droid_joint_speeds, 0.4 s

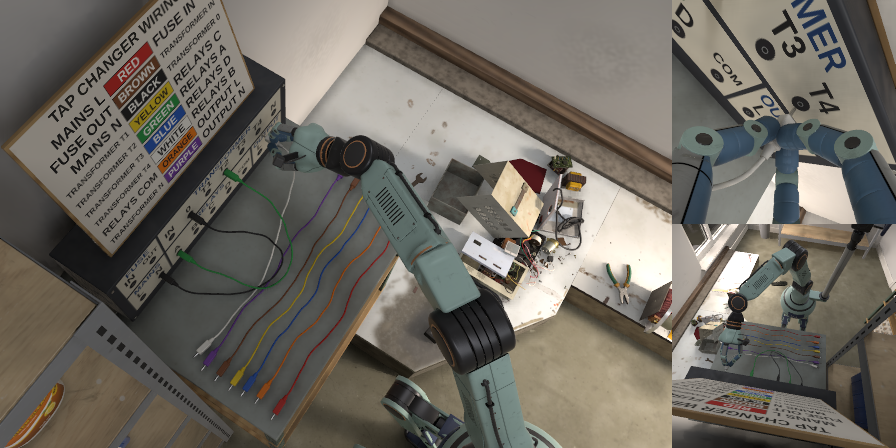R joints 32 17 77 57 34 -2, 684 -271 146, 82 -3 -58, 25 -88 40, 3, tips 0 -12 146, 3 1 141, -10 9 146. Torso joints 20. Base. Camera 298 244 1246, 16 -36 -92, -84 -54 7

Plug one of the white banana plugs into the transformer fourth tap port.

[-0.01, 0.03, -0.05, 0.01, -0.02, 0.02, 1.00, 0.000, 0.003, -0.002, 0.000, 0.000, 0.000, 0.002, -0.003, 0.000, 0.000, 0.000, 0.000, 0.000]
